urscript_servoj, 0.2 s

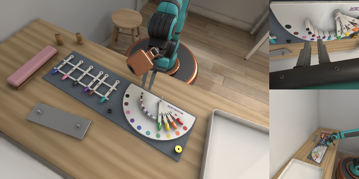R joints 11 -17 130 8 33 -12, 574 -86 105, 57 -4 -82, 8 100 1, 16. Camera 959 -97 653, -55 -5 -84, -20 98 7
servoj([0.1983, -0.2960, 2.2686, 0.1430, 0.5695, -0.2140])
rq_move(218)

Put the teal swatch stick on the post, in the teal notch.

servoj([0.3396, -0.3270, 2.2924, 0.1386, 0.5807, -0.2228])
